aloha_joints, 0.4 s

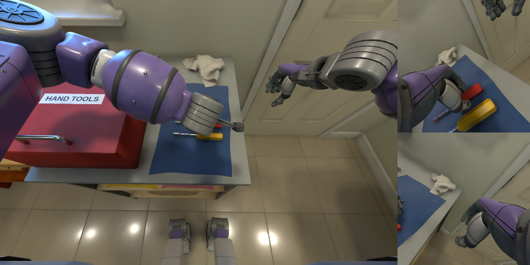R joints 84 73 -69 129 49 -64 63, 459 -226 962, -1 10 -99, 100 2 0, 38, tips 15 20 124, 21 73 126, 4 73 125, -12 74 122. L joints 109 17 -115 119 35 -79 109, 417 -33 874, 0 0 -100, -99 13 0, 20, tips 15 -28 124, 21 -63 126, 4 -64 125, -12 -61 121. Torso joints 450. Base. Head 0 62. Camera 143 0 1316, 47 0 -88, 0 -100 0
[1.903, 0.297, -2.006, 2.077, 0.612, -1.381, 1.908, 0.21, 0.015, -0.028, 0.124, 0.021, -0.063, 0.126, 0.004, -0.064, 0.125, -0.012, -0.061, 0.121, 1.461, 1.270, -1.208, 2.255, 0.861, -1.123, 1.091, 0.40, 0.015, 0.020, 0.124, 0.021, 0.073, 0.126, 0.004, 0.073, 0.125, -0.012, 0.074, 0.122, 0.450, 0.000, 0.000, 0.000, 0.001, 1.081]

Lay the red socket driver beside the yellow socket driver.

[1.903, 0.297, -2.006, 2.078, 0.612, -1.381, 1.908, 0.27, 0.015, -0.025, 0.124, 0.021, -0.067, 0.126, 0.004, -0.067, 0.126, -0.013, -0.064, 0.121, 1.461, 1.270, -1.208, 2.255, 0.861, -1.123, 1.091, 0.40, 0.015, 0.020, 0.124, 0.021, 0.073, 0.126, 0.004, 0.073, 0.125, -0.012, 0.074, 0.122, 0.450, 0.000, 0.000, 0.000, 0.001, 1.081]
